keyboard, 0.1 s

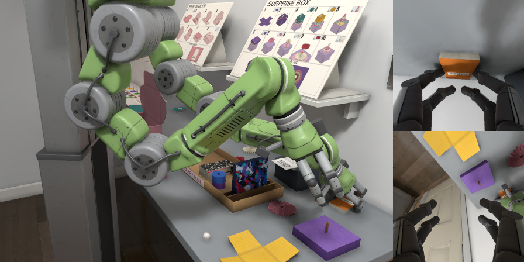R 266 332 629, 50 86 -4, 8 0 100, 81, tips 19 -48 146, 18 48 147, -18 48 147, -18 -48 147. L 456 507 885, 58 73 37, -54 1 84, 49, tips 18 32 146, 18 -33 146, -18 -13 142, -18 13 142. Base. Camera 533, 0 33 95, 100 -1 0

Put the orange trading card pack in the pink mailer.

L> r11 x14 thumb 0 2 0 index 0 -3 0 middle 0 -3 0 ring 0 2 0
